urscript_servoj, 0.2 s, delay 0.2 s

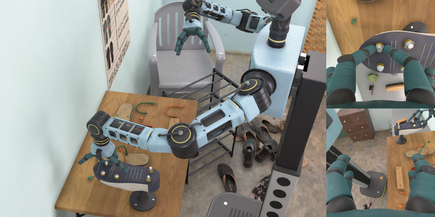R joints 48 51 -35 108 -55 88 -135, 388 -102 418, -30 80 -51, 95 24 -19, 112, tips 19 -66 131, 19 66 131, -19 66 131, -19 -66 131. L joints 61 52 -61 61 -108 86 -166, 547 436 184, 0 0 -100, -99 -15 0, 12, tips 19 12 133, 19 -17 132, -19 -92 115, -19 92 115. Torso joints 865. Base. Camera -13 1266 1341, 27 -70 -66, -93 -37 0
servoj([0.8412, 0.8850, -0.6032, 1.8853, -0.9682, 1.5344, -2.3580]) # right
rq_move(0) # right
set_thumb([0.019, -0.066, 0.131]) # right
set_index([0.019, 0.066, 0.131]) # right
set_middle([-0.019, 0.066, 0.131]) # right
set_ring([-0.019, -0.066, 0.131]) # right
servoj([1.0591, 0.9031, -1.0562, 1.0611, -1.8856, 1.5008, -2.9025]) # left
rq_move(228) # left
set_thumb([0.019, 0.012, 0.133]) # left
set_index([0.019, -0.017, 0.132]) # left
set_middle([-0.019, -0.092, 0.115]) # left
set_ring([-0.019, 0.092, 0.115]) # left
set_torso([0.865])
set_base([0.000, 0.000, 0.0000])

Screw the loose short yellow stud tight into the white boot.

servoj([0.8395, 0.8880, -0.6011, 1.8907, -0.9667, 1.5326, -2.3565]) # right
servoj([1.0567, 0.9051, -1.0565, 1.0658, -1.8872, 1.4969, -2.8974]) # left
rq_move(199) # left
set_thumb([0.019, 0.021, 0.130]) # left
set_index([0.019, -0.022, 0.132]) # left
set_ring([-0.019, 0.091, 0.116]) # left
set_base([0.000, 0.000, 0.0003])
